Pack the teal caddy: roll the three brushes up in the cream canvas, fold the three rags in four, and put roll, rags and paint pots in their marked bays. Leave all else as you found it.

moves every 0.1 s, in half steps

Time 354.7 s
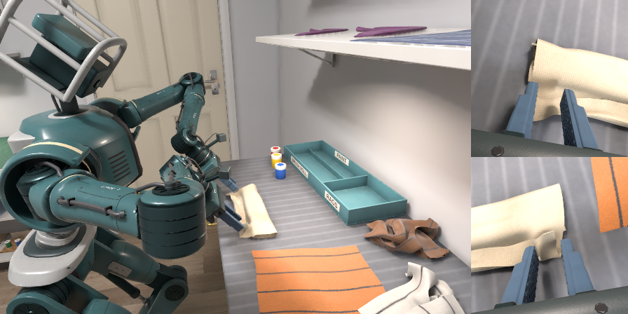C523 R496618410562578508513500401026e476559334 L493617461562578508513500401026e459547527

R500498492501500502506 L496500507501500502506
R498498492499500502500 L496498507499500502500
R498500492499500502506 L496498507499500504506
R500500492499500504500 L496500507
R499498490e492490486 L496498507499500504500
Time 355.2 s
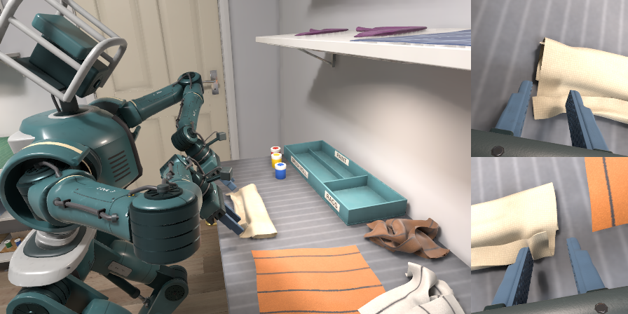C523 R496618408560580507513500401038e474559331 L492617464560579508513500401038e457546530

R497492488498500509500 L493494511498500509500
R492488488498500513504 L489488512498500513504
R492486486498500515500 L486486510498500515500
R492486486499500517500 L486486510499500517500
R492488486497500518500 L486488510499500517500e482482516
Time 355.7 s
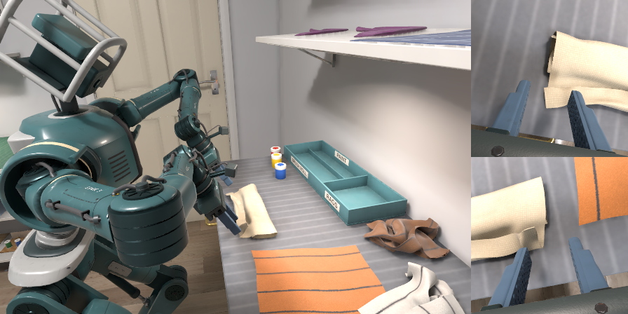C523 R494614404548587506513500401042e470555327 L488614467548587507513500401042e453544535

R494486487496498516506 L488488510498502515505
R500490494494486508500 L496490507505516509500
R510496499492472500503 L506496505509528503504
R513500500489466497500 L511500503513534500500
R513500500488464495503e493490496 L511500501512536499503
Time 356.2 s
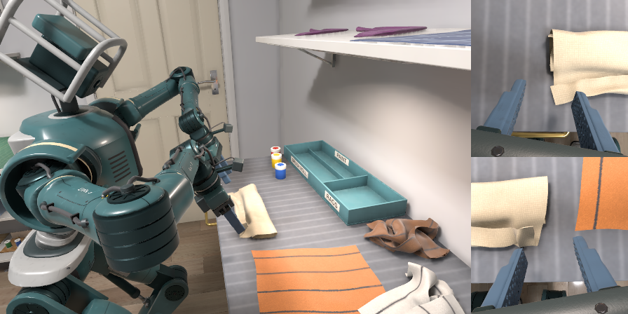C523 R495613403543590508533493406054e468554324 L489612468544590503491508401054e450542538

R513498502488464495500e494494493 L511498501512536499500
R513498502488466495503e496500493 L509498502512534499503
R513500500488466495500e494498493 L511500501512534499500
R513500500488464495504e492494494 L511500501512536499504
R513500500489464497500 L509498503513536500500
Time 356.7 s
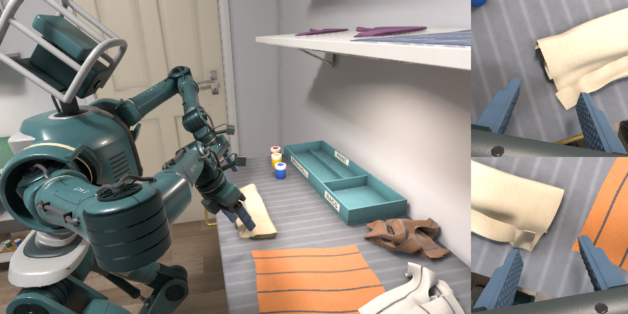C523 R498612403543589513562481424061e466552322 L491612469545589498459519411061e447542540

R513498502489466497503 L509498502513534500503
R513498500488466495500 L511500501512534499500
R513500500488464495503 L511500501512534499503
R513500500488466495500 L509498503512534499500e493492504
R511500501489466497503 L509498503512536499503
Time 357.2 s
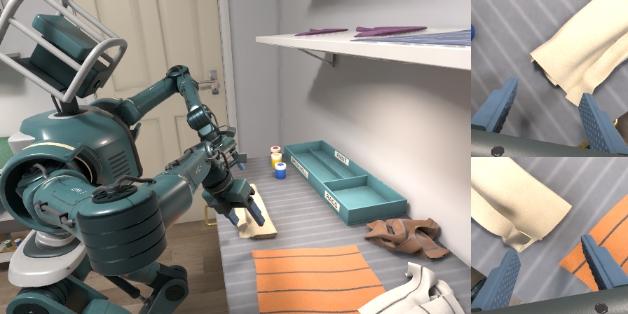C523 R502612403541589517581472448067e465552321 L494611469544589494435528429067e446541541

R511498501489464497500 L509500502513536500500
R513498500488464495504 L509500502513534500504
R513500500488466495500 L511500501512534499500
R511500501488466495503 L509500502512534499503
R511500503488466495500 L509500502512536499500
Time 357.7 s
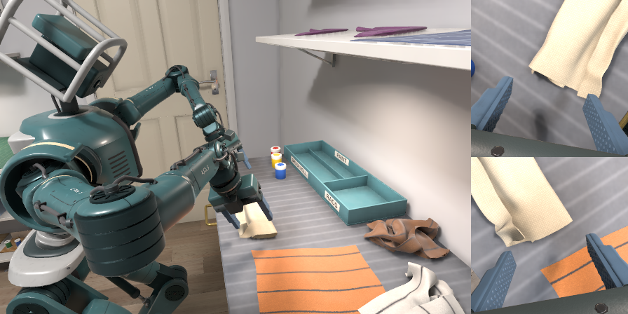C523 R505612404538590520592465485077e464552321 L497611469542590490415535462077e445541542

R513500500489466497503e501492502 L509498503512536499503
R513500500489464497500 L509500503513534500500
R511498501491466497500 L509500502512532499500
R506500500493480498500 L504500501508520500500
hold
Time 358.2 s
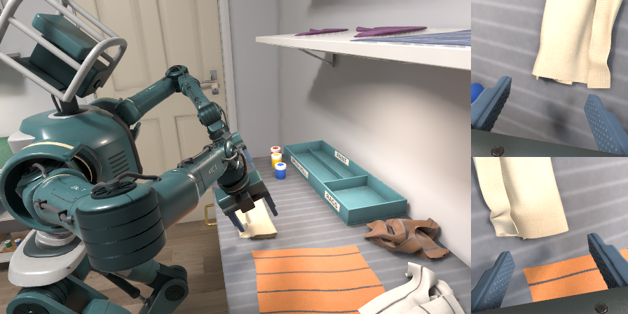C523 R508612404534591522592463512080e465551321 L499611470539591488408537488080e445541542

hold
hold
R502504520495502510500 L506504486503500512500
R504506541489502520500 L512508471506498521500
R504508549486502523500 L517510466508498527500e548490442
R502508549484502524497 L515508466508498527497e545494441
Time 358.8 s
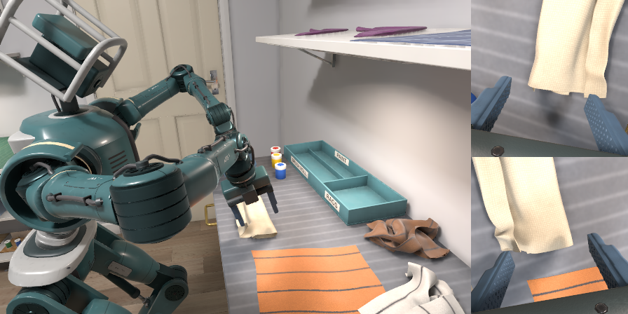C523 R508613411524596515596475513080e472549332 L501613465526596492404525489080e452539534

R502506549486502523496 L513506465507498525500e541502442
R504506549486502523500 L513506467507498525500e539508442
R503506547486502523503 L515506466508498527500e539512441
R501508546487502520500 L513508467507498525500
R500518529493500512500 L506518479505498515500
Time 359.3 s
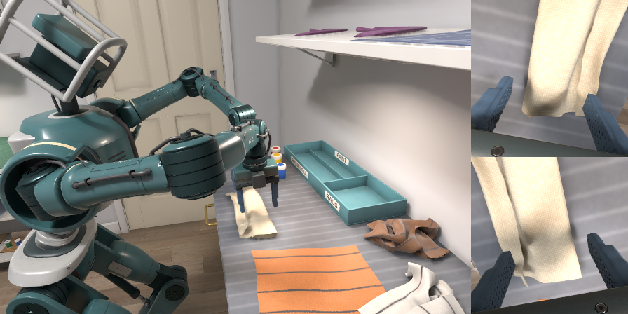C523 R509615424502600501599498513079e482548354 L504614455502600500401502488077e463542517

R501528510 L502528493
R500534500500500500500e504510505 L500534500
R500532500 L500534500
R500524500 L500524500
R499514498 L501514502
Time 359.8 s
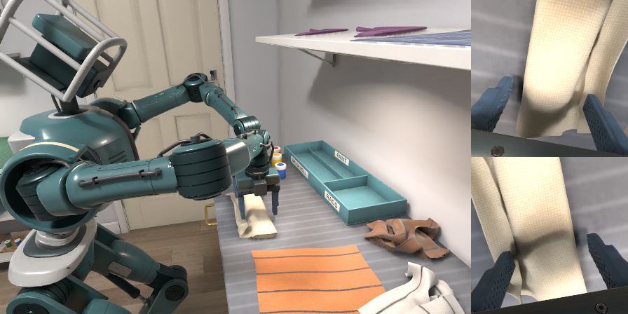C523 R509623425500600500599500513079e484551356 L505622455500600500401500487077e465546516

R500510500 L500508500
R500508500 L500508500
R500508500 L500510500
R500508500 L500510500
R500506500
